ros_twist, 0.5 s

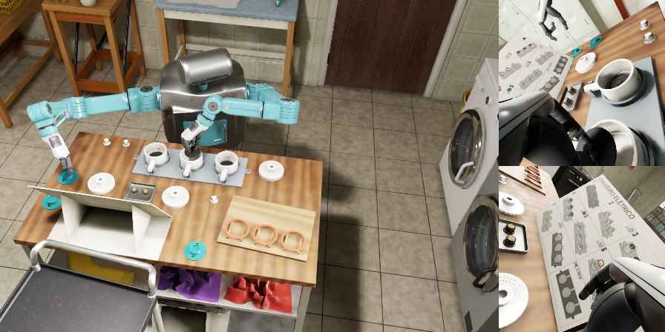R 530 -521 151, 0 0 -100, 90 43 0, 34, tips 15 13 124, 15 80 125, 7 44 74. L 419 -60 101, 0 0 -100, -46 89 0, 4, tips 15 -33 124, 16 -58 125, 7 -45 63. Base. Camera 1805 5 1418, -69 9 -72, 10 99 2

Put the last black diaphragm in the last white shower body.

right_twist: {linear: {x: 0.000, y: 0.000, z: 0.000}, angular: {x: 0.00, y: 0.00, z: 0.00}}
right_gripper: {position: 0.034}
right_thumb: {thumb_x: 0.000, thumb_y: 0.000, thumb_z: 0.000}
right_index: {index_x: 0.000, index_y: 0.000, index_z: 0.000}
right_middle: {middle_x: 0.000, middle_y: 0.000, middle_z: 0.000}
left_twist: {linear: {x: -0.013, y: -0.012, z: -0.008}, angular: {x: -0.01, y: 0.01, z: -0.01}}
left_gripper: {position: 0.000}
left_thumb: {thumb_x: 0.000, thumb_y: 0.000, thumb_z: 0.000}
left_index: {index_x: 0.000, index_y: 0.000, index_z: 0.000}
left_middle: {middle_x: 0.000, middle_y: 0.000, middle_z: 0.000}
cmd_vel: {linear: {x: 0.000, y: 0.000}, angular: {z: 0.000}}
